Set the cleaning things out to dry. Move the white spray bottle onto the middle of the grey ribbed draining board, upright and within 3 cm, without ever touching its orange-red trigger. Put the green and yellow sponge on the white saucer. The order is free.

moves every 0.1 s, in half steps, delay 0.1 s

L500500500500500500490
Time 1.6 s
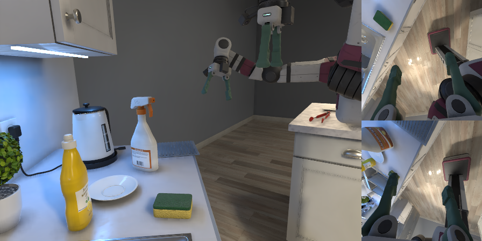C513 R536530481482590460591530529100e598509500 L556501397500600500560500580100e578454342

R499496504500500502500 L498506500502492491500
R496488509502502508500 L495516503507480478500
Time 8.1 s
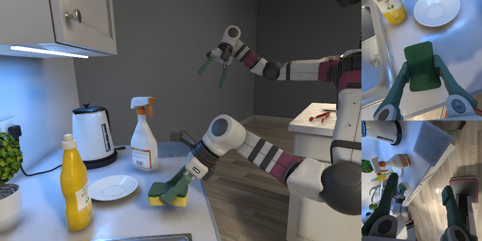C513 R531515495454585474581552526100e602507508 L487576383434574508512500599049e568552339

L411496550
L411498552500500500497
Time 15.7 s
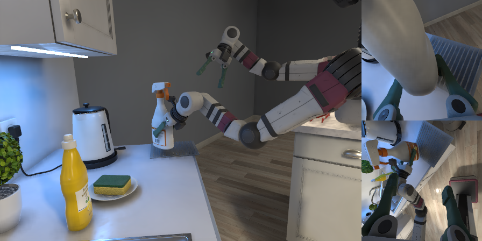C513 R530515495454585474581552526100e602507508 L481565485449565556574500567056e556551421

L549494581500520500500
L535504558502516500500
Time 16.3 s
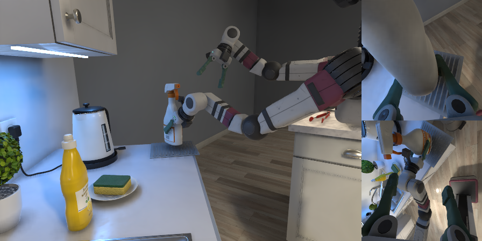C513 R530515495454585473581552526100e602507508 L489568499456565562582500558056e560548428

hold
hold
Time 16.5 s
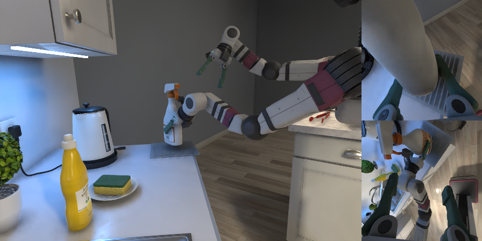C513 R530515495454585474581552526100e602507508 L489568499456565562582500558056e560548428

hold
L504492499
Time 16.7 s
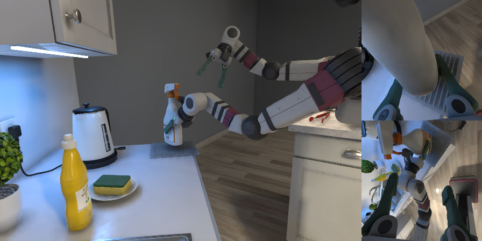C513 R530515495454585473581552526100e602507508 L489568499456565562582500558056e560548428

hold
hold
L505492497
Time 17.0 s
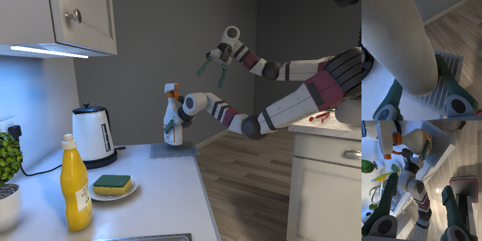C513 R530515495454585474581552526100e602507508 L489567499456565562582500558056e560548428

hold
hold
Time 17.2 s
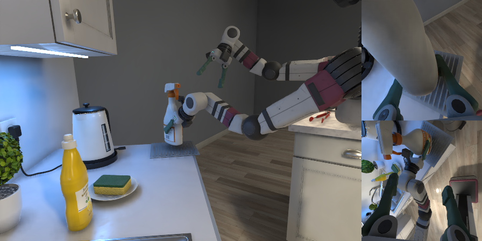C513 R530515495454585474581552526100e602507508 L489567499456565562582500558056e560549428

L503506497
L503518497502502500500
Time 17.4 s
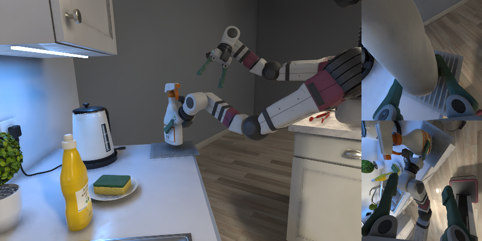C513 R530515495454585474581552526100e602507508 L489567499456565562582500558056e560549428

L503522497
L502518498500500500532
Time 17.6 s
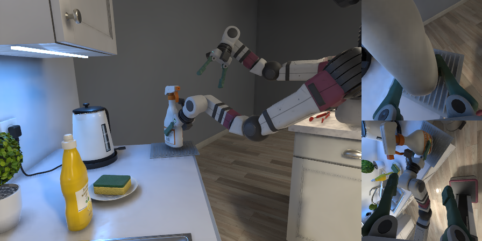C513 R530515495454585474581552526100e602507508 L489571499457565563582500557056e560549428

L504508499
hold
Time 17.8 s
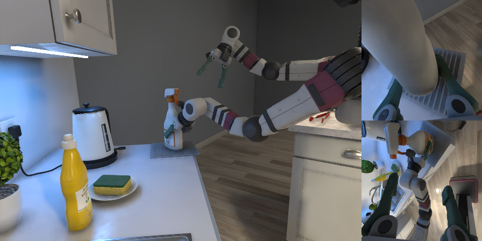C513 R530515495454585474581552526100e602507508 L489573499457565563582500557056e560550427

L503498497
hold
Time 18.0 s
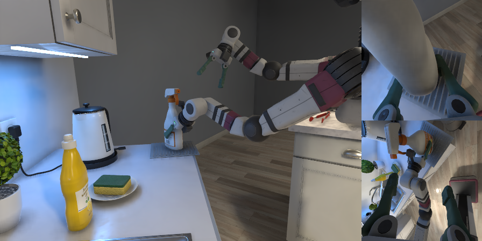C513 R530515495454585474581552526100e602507508 L489572499456564563582500557059e560550427

hold
hold
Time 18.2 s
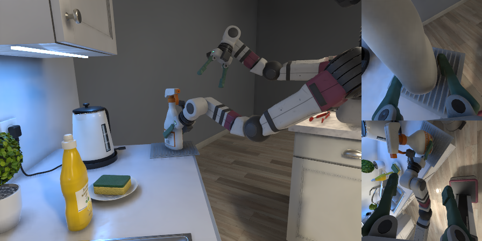C513 R531515495454585474581552526100e602507508 L489572498456565563582500557075e560550427

hold
hold
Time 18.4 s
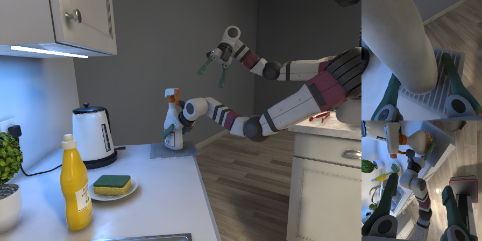C513 R531515495454585474581552526100e602507508 L489573498456565563582500557088e560550427

hold
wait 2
L500502500
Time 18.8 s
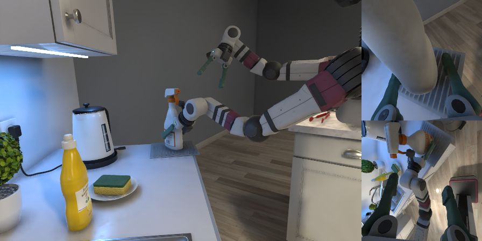C513 R531515495454585474581552526100e602507508 L489573498456565563582500557088e560550427

L498502500
hold
